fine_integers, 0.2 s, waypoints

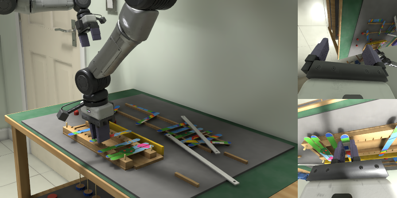R 52 -317 60, 12 3 -99, -27 96 0, 17. L 223 330 235, 10 -38 -92, 22 -89 40, 94. Base. Camera -268 -1322 492, 41 87 -29, 91 -42 1
5156,-31720,5988,-4196,29933,241,1726,22273,32964,23546,27147,3350,788,9400,0,0,0

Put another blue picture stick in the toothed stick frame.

5240,-31644,5515,-4181,29780,295,1426,22268,32965,23543,27146,3350,791,9400,1,0,1
